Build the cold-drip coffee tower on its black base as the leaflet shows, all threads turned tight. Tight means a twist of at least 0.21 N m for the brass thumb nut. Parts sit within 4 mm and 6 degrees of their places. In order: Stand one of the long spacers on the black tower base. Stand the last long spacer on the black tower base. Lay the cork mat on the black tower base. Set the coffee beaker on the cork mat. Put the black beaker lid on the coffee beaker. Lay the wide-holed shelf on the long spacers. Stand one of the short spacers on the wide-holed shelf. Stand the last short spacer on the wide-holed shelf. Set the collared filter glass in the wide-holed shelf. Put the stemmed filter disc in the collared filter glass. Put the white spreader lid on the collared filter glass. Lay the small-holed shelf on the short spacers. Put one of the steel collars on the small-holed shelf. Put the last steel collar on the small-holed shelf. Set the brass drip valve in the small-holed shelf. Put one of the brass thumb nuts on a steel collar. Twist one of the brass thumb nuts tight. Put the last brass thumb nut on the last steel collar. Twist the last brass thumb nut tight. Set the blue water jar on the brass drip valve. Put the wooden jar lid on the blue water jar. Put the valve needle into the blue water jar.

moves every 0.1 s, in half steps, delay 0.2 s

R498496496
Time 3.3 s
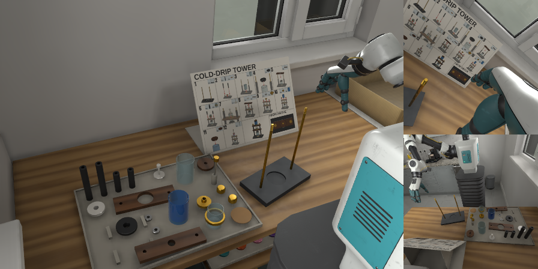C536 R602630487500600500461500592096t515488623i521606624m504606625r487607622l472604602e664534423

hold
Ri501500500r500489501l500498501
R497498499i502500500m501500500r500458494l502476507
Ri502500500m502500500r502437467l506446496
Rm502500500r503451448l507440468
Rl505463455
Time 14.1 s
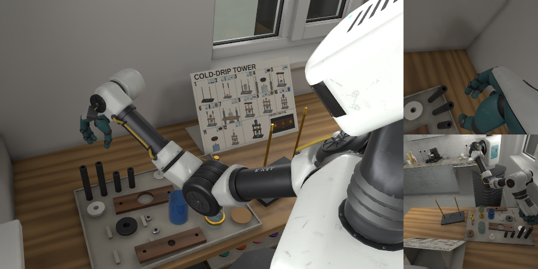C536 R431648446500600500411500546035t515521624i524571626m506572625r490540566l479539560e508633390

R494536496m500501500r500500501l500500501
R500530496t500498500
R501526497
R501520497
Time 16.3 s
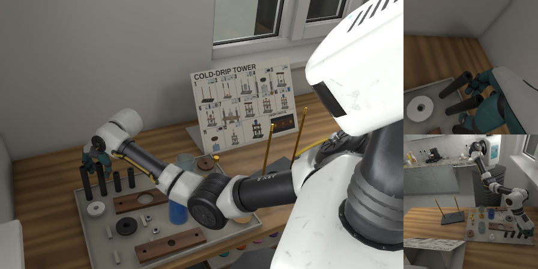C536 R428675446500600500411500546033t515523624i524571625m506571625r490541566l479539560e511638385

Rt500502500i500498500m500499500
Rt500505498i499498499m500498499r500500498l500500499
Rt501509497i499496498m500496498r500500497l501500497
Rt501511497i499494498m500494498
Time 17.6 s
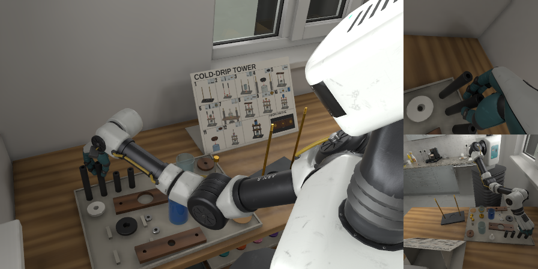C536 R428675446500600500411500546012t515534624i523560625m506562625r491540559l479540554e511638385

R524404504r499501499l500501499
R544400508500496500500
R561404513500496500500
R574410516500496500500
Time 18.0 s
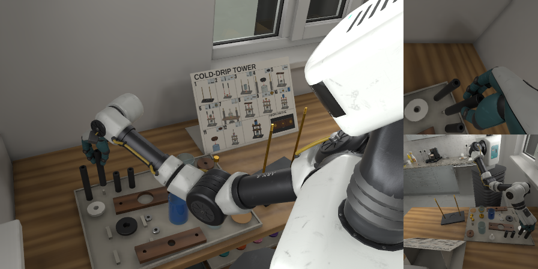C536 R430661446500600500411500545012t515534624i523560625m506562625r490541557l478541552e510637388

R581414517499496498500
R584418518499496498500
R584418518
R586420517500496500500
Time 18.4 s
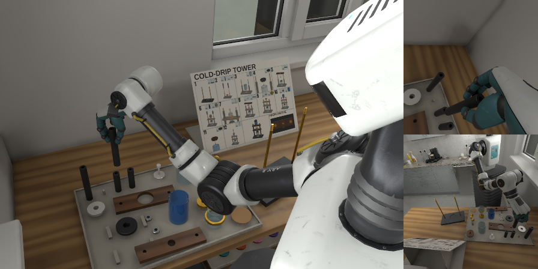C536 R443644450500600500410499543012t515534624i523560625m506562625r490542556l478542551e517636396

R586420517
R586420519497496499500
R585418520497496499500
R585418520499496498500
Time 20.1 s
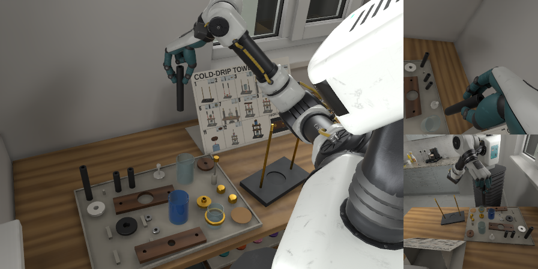C536 R487603461500600500407500537012t515534624i523560625m506562625r490542556l478542551e564609429

B499494472
B499491457
B498488445
B498486436
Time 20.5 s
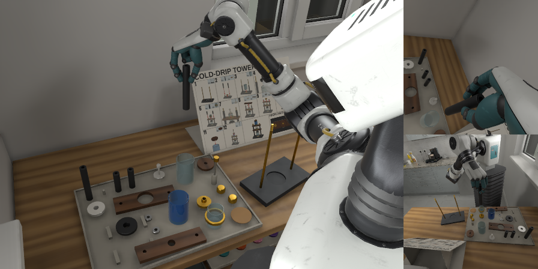C536 R494603464500600500409500541012t515534624i523560625m506562625r490542556l478542551e569609429

B497485430
Rt500509497i500497499r500501499 B497485426
B498485427
B498485431
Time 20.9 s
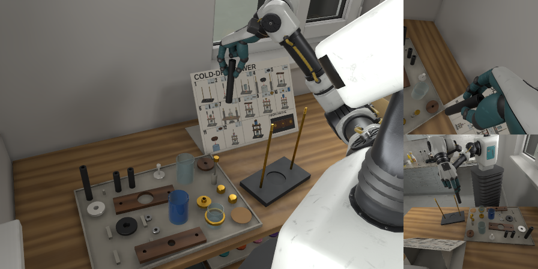C536 R527604475500600500418500557012t515534624i523560625m506562625r490542556l478542551e595609426

B498487438
B498489448
B499491460
B499494474
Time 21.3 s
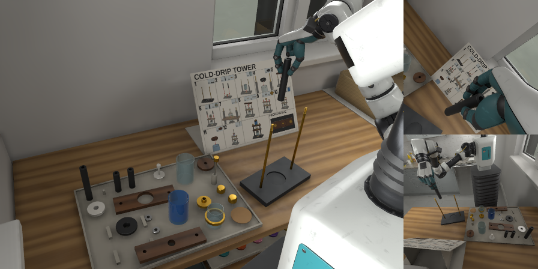C536 R565604479499600500431500572012t515534624i524560625m506562625r490543556l478542551e621609418

hold
hold
hold
hold
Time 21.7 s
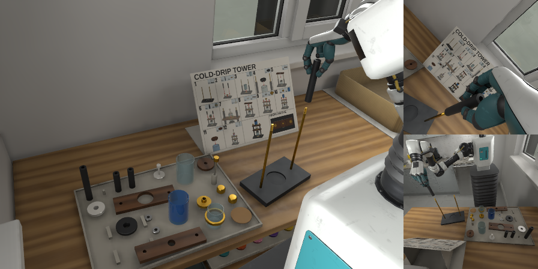C536 R582603479499600500437500578012t515534624i524560625m506562625r490543556l478542551e632609413

hold
hold
hold
hold
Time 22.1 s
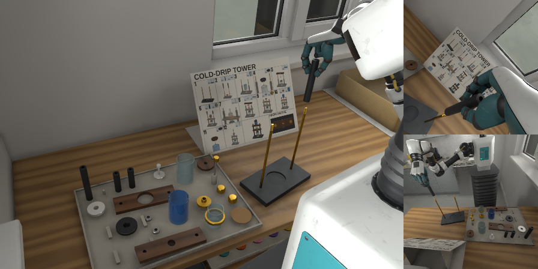C536 R580603479500600500437500578012t515534624i524560625m506562625r490543556l478542551e631609413

hold
R503506496504502500500
R506516495507502501500
R506520495
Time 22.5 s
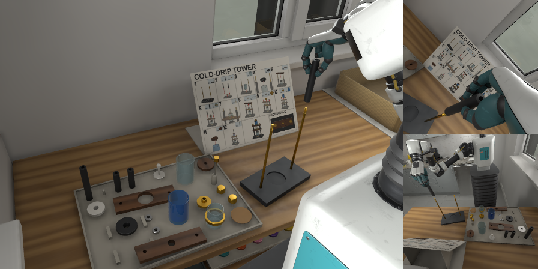C536 R581603479500600500437500578012t515534624i524560625m506562625r490543556l478542551e631609413

R502516495504500500500
R496510497
hold
hold
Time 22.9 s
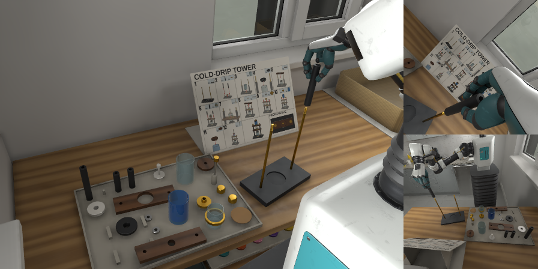C536 R582608478499600503438497578012t515534624i524560625m506562625r490543556l478542551e641606408

hold
R499496498
hold
Rm500494497
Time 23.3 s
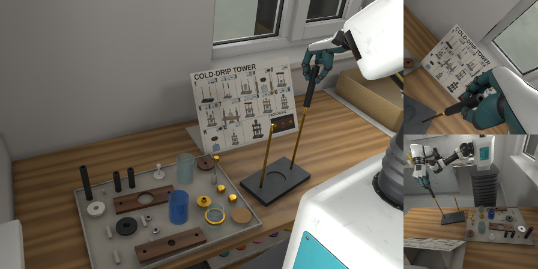C536 R582608478499600504438497578012t515534624i524560625m506562625r490543556l478542551e642605408

R497498499
R497502499
R499506498
R499506498
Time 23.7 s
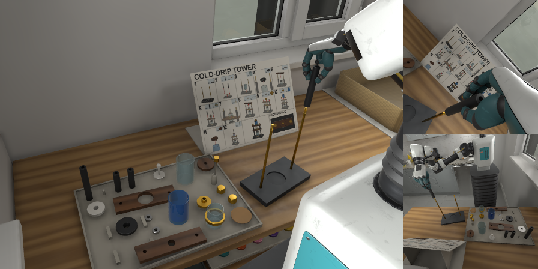C536 R582608478499600504438496578012t515534624i524560625m507562625r490543556l478542551e642605407

R499506498
R496506497
R496508497
R497496499
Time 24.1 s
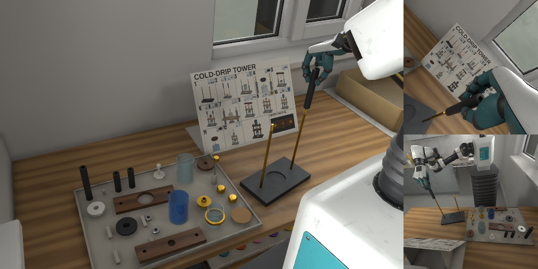C536 R582610478499600504438496578012t515534624i524560625m507561624r490543556l478542551e644604406

hold
hold
hold
hold
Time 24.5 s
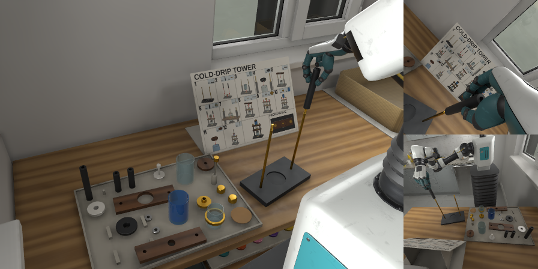C536 R582610478499600504438496578012t515534624i524560625m507562624r490543556l478542551e644603406

hold
R496496497
R495500498499498498500
R492504497497498495500
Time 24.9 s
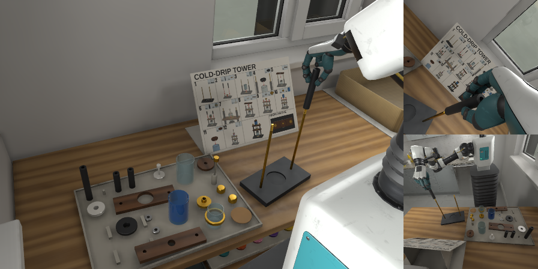C536 R582610478499600504438497578012t515534624i524560625m507562624r490543556l478542551e644604406

R493506499
R495508498
hold
hold
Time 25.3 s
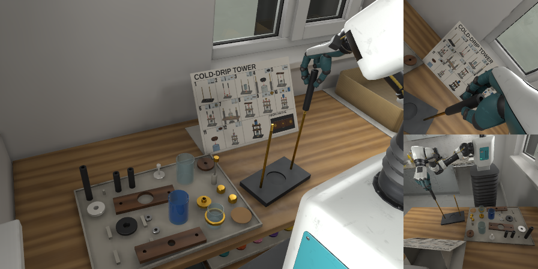C536 R581612478502600503437499578012t515534624i524560625m507562624r490543556l478542551e640608408

hold
hold
hold
hold
hold
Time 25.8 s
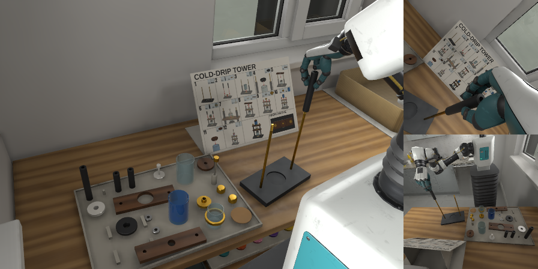C536 R581612478502600503437499578012t515534624i524560625m507562624r490543556l478542551e640608407

R497496499
hold
hold
R497496499t501510498m499494498
hold
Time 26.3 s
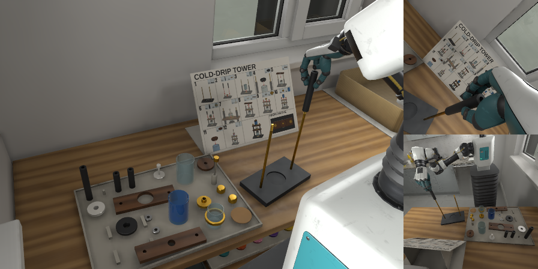C536 R581612478502600503437499578012t515534624i524560625m507562624r490543556l478542551e640608408

hold
R499518498497500504500
R500540500494500510500
R503562501486500518500
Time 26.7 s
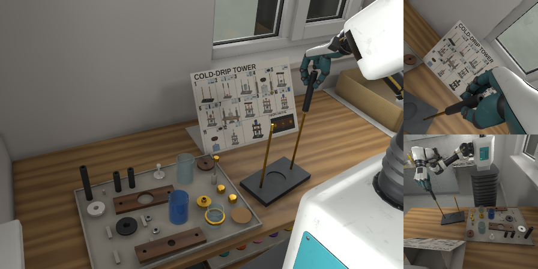C536 R581612478502600503437499578012t515534624i524560625m506562625r490543556l478542551e640608408

R504570503481500525500
R504576503477500531500
R504576503475502532500
R504578503475502532500
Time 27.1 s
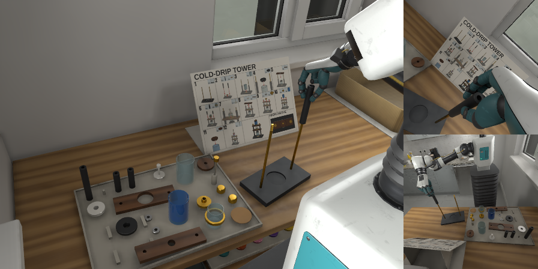C536 R582625478489599492437499578012t515534624i524560625m506562625r490543556l478542551e648602403

R502580504477500531500
R502586504480500527500
R501590502485500520500
R499598498492500511500
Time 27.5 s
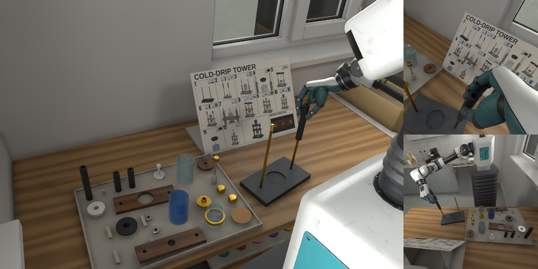C536 R582641479469592477438499578012t515534624i524560625m506561624r490543556l478542551e650603400

R499600498
R499594498498500501500
R498580496
R498558496
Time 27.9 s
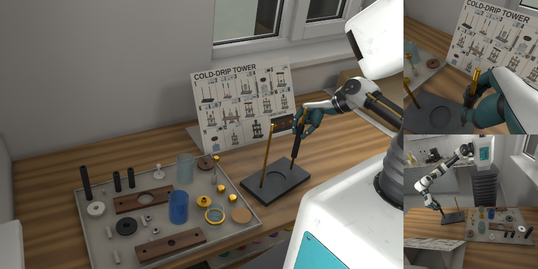C536 R582661479462588472438499578012t516534624i524560625m506561624r490543556l478542551e644617399

R499540498
R499520498
hold
Rt500511496m500496499
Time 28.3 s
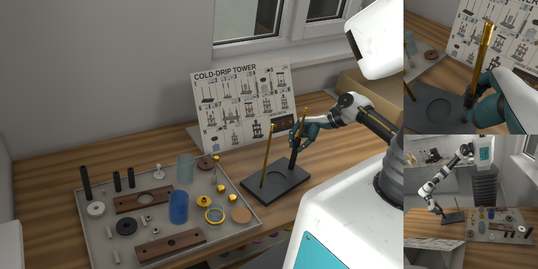C536 R582672479462588471438499578012t516534624i524560625m506561624r490543556l478542551e639625397

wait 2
R499498498t500505499i500499500m500498500
R499496498t500500501i500500501m500499500
Rt500498500i500502500m500502500
R500494500t500496500i500504500m500504500
R505484502t500489499i500511500m500511500r500499502l500499501
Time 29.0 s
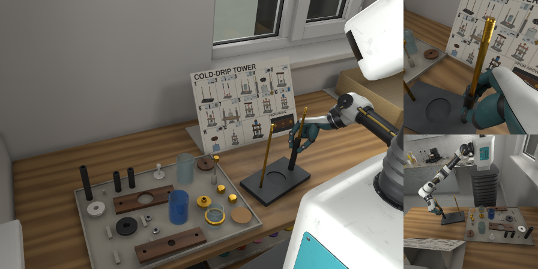C536 R582672479462588471438499578013t516533625i524560625m506561625r490543556l478542551e638626397

R510470506t499488499i500510500m500511500r500498506l500499504
R515448508t499492500i500507500m500507501r500498506l500499503
R516428510i500503500r500499502l501499505
R513410509502500499500i500502500r500500504l501499504
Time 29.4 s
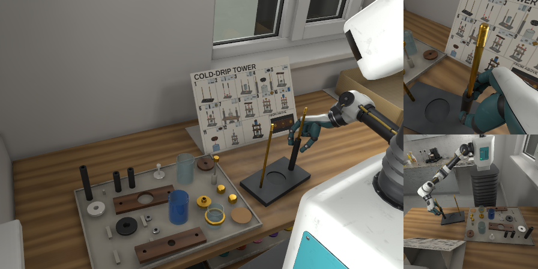C536 R583670480462588471438499578032t516523624i524570625m506571624r490541558l478541553e639624398

R507400506505500496500r500500504l501499504
R502404499511500486500r500500504l500500502
R498414496517500476500l500500501
R495424494520500473500
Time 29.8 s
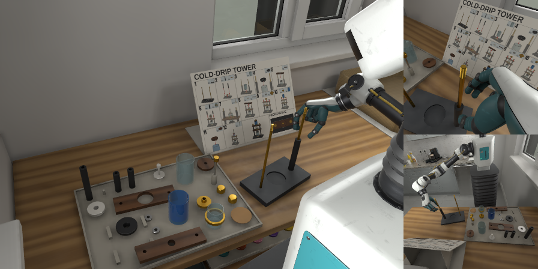C536 R586657482463588472438499578038t515520624i524573625m506574625r490540563l479539558e644615400

R493426494522500472500
R493426494521500470500
R493426494523500469500
R493432494520500473500
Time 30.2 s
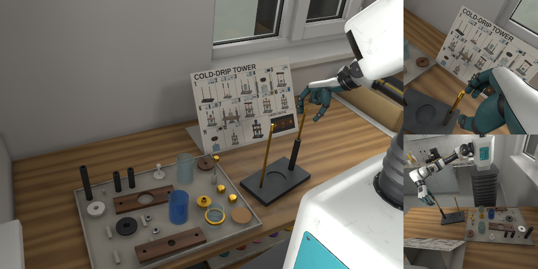C536 R586641482477596482438499578039t515520624i524573625m506574625r490540566l478539559e649605401

R496442495517500476500
R496464497511500486500
R496484497
hold
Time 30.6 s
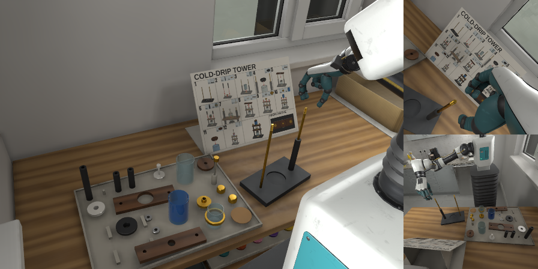C536 R586627482497600498438500578039t515520624i524573625m506574625r490540566l478539559e648604402

R499496498
hold
B500501504
B501503514
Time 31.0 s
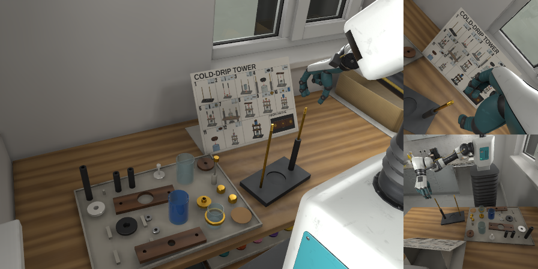C536 R586625482500600500438500578039t515520624i524573625m506574625r490540566l478539559e647604403

B502506528
B502509543
B502512556
B503514565
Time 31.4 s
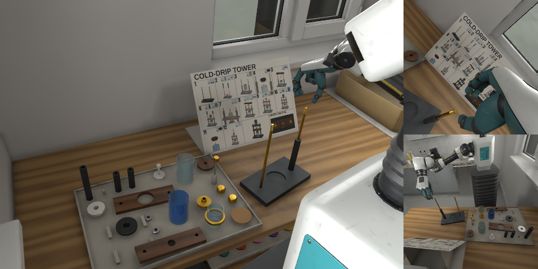C536 R578625483500600500435500576039t515520624i524573625m506574625r490540566l478539559e642604406

B503516571
B503516572
B503516572
B503514567
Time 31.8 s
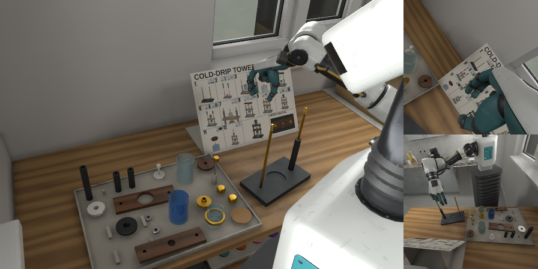C536 R542625482500600500422500562039t515520624i524573625m506574625r490540566l478539559e619604419

B503513558
B502510547
B502507534
B501504519
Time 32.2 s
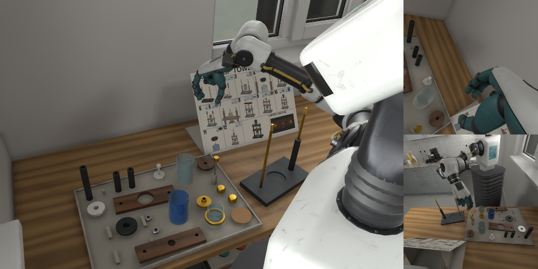C536 R504625474500600500411500545039t515520624i524573625m506574625r490540566l478539559e592604427

hold
hold
hold
hold
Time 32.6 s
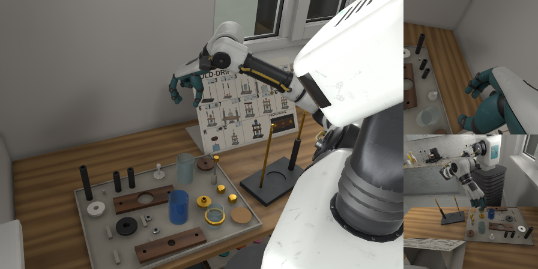C536 R492625469500600500408500539039t515520624i524573625m506574625r490540566l478539559e583604428

hold
R475504490t500501500
R454512482t500505499i499498500m500497499
R429520472t500502500i499500500m500499500
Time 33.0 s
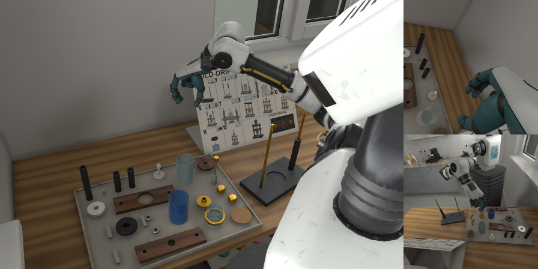C536 R492625469500600500408500539039t515520624i524573625m506574625r490540566l478539559e583604428

R415524465t500506499i500498500m500497499r500500499l500500499
R401526461t500499500i501500500m501500500r500500501l501500500
R393530458t500503500i500498500m500498500r500500499
R390530455t500498500i500499500m500500501r500500501l500500501
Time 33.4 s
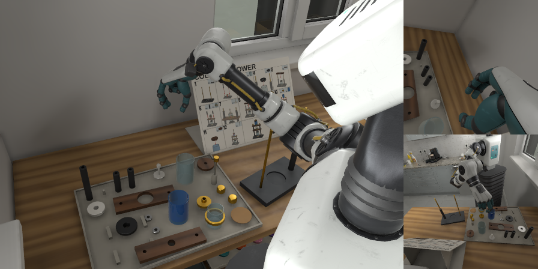C536 R483628466499600500408500540034t515523624i523572625m506572625r490540566l478539559e562624423

R389532453
R392530454t500498500
R393532456
R393530456
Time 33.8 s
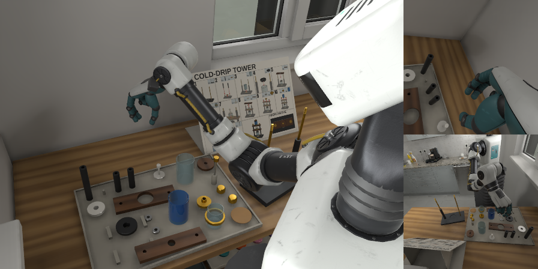C536 R460636457500600499408500540032t515523624i524571625m506571626r490540566l479539560e531635409

R393532456
R391534457
R393540458
R407550462503500501500
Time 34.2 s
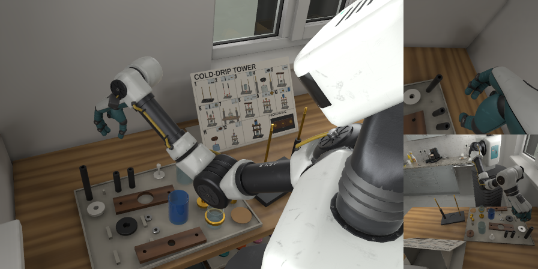C536 R438642449500600499408500539033t515523624i524571625m506571626r490540566l478539560e511634395

R431562471
R461566483
R483560493501500502500
R499542498
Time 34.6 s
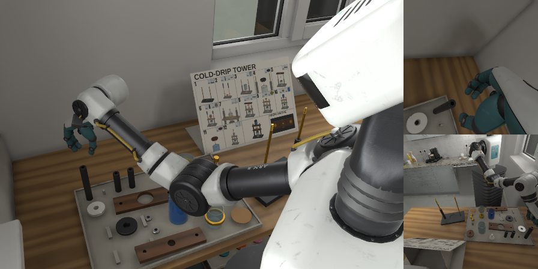C536 R421650442501600500408501539033t515523624i524571625m506571626r490540566l478539560e500629386

hold
hold
hold
hold
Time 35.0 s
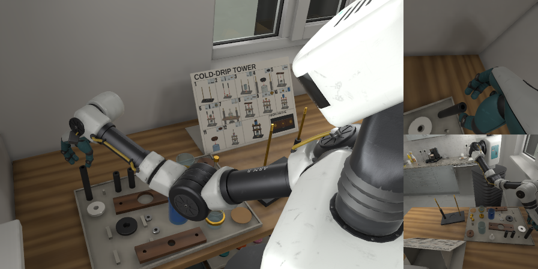C536 R418661441500600500408500539033t515523624i524571625m506571626r490540566l478539560e501631385

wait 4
R503516496
R504536498
R504554498
R502554499
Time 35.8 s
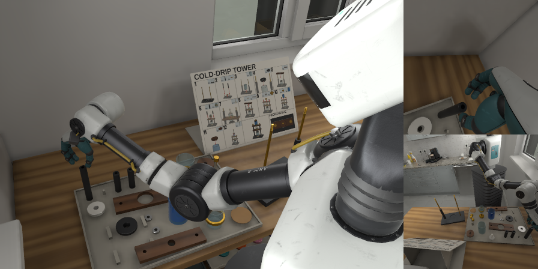C536 R418662441500600500408500539033t515523624i524571625m506571626r490540566l478539560e501631385

R501546497
R503532496
R503516496
hold
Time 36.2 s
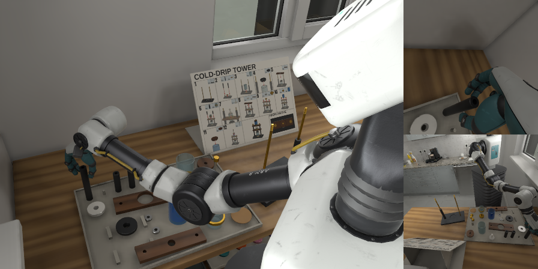C536 R418673441500600500408500539033t515523624i524571625m506571626r490540566l478539560e503633384

hold
Rt500505500i500495500m500493499
Rt500511500i500489500m500487499
Ri500489500m500488500
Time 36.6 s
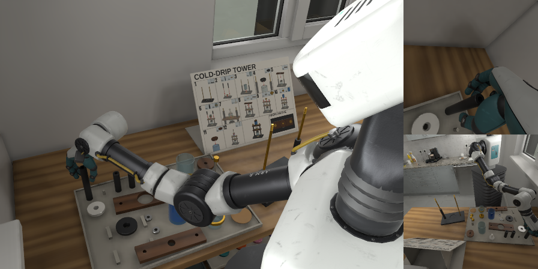C536 R418675441500600500408500539033t515523624i524571625m506571626r490540566l478539560e503634384

Rt500509500i500495500m500495500
Rt500498500m500500499
Rt500503498i499499499m500498498r500500499l501500499
Rt501507498i499496499m500495498r500500497l501500497
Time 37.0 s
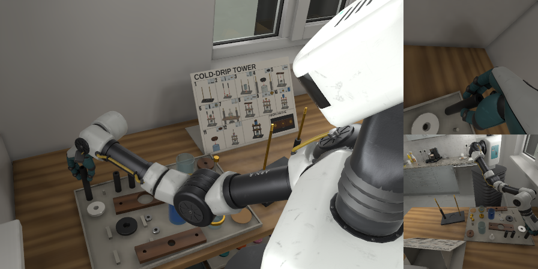C536 R418675441500600500408500539014t515532625i524561626m506560626r490540566l478539560e503634384

Rt501510497i499495498
Rr500500497l501500497
Rt501510497i499494498m500495498r500500497l500500498
Rr500500497l500500498
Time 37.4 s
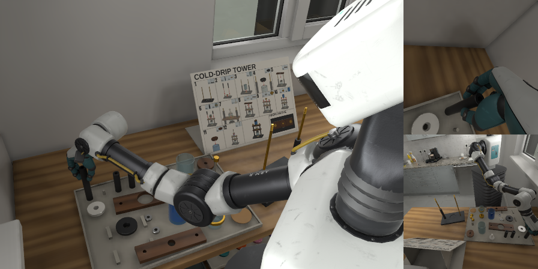C536 R418675441500600500408500539013t515532624i523560625m506559625r490540564l479539557e503634384

Rr500500497l500500498
Rt500509498r500500497l500501498
hold
R500486496r500501498l500501498
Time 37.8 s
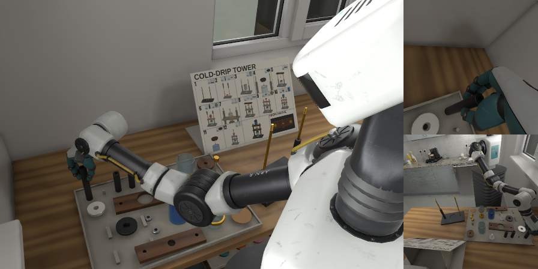C536 R418675441500600500408500539012t515532624i523560625m506559625r490540560l479539554e503634384

R500468496
R501442497
R503418501500498500500t501510497i500495499r500501499l500501499
R509400505
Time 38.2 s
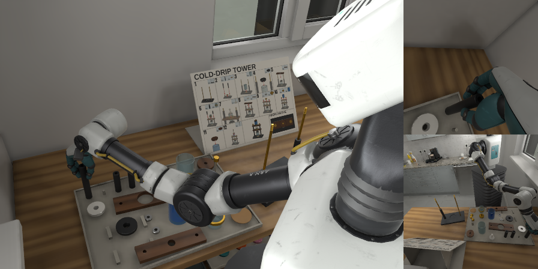C536 R418672441500600500408500539012t515532624i523560625m506559625r490541558l478541552e503634384

R518388509500496500500
R527384514500494500500r499501499
R531386518
R534386519499494498500
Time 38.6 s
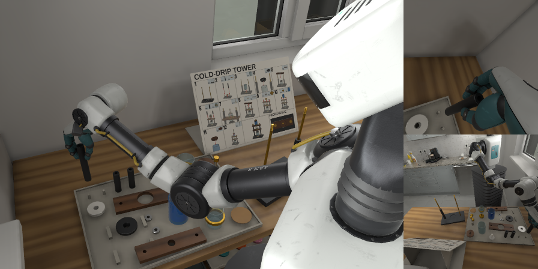C536 R420653443500600501407499537012t515532624i524560625m506559625r490542557l478542551e501631386

R534388521
R534388521500494500500
R537386522
R536390520500494500500
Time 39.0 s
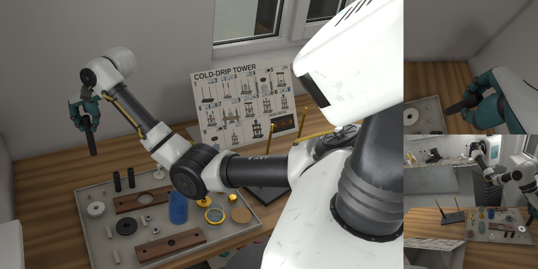C536 R427632447500600500406500534012t515532624i524560625m506559625r490542556l478542551e501624393

R534394519
R530408517499496498500
R524424513
R516448506500496500500
